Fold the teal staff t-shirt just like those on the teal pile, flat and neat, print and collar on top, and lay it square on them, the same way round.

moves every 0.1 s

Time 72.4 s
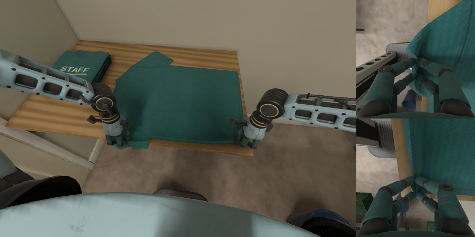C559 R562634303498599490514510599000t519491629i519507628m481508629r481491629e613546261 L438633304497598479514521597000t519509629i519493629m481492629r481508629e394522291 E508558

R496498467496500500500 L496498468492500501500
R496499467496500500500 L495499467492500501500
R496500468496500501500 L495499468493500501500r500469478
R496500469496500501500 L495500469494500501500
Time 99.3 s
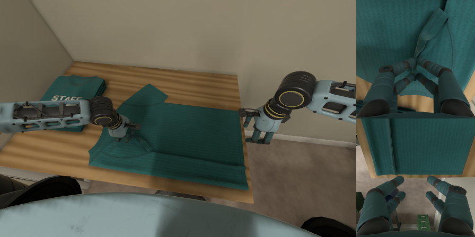C559 R563616304500600500515500599044t519470631i519530631m481530631r481470631e617542252 L440640316502599514485514402000t519510630i519494629m481492630r481508630e376555276 E508558

L500500502498500501500
L501500506495500501500
L501500510492500502500
L501500513489500502500
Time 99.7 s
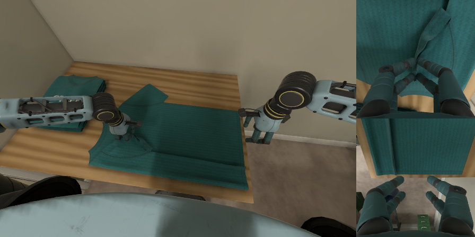C559 R563616304500600500515500599044t519470631i519530631m481530631r481470631e617542253 L440640318501600510485510402000t519510630i519494629m481492630r481509630e378556279 E508558

L502500514487500502500
L502502515486500502500
L503503516485500502500e521501528
L502505517485500502500e523500529
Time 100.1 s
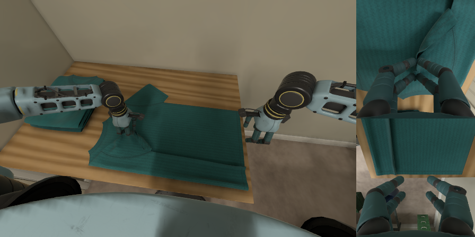C559 R563616304500600500515500599044t519470631i519530631m481530631r481470631e617542252 L441641323499600492485492401000t519510630i519494629m481492629r481509630e383556286 E508558

L503506517485500502500t500493497r500489495e525503528
L502508516484500502500e526505527
L502509515485500502500
L502511513485500502500
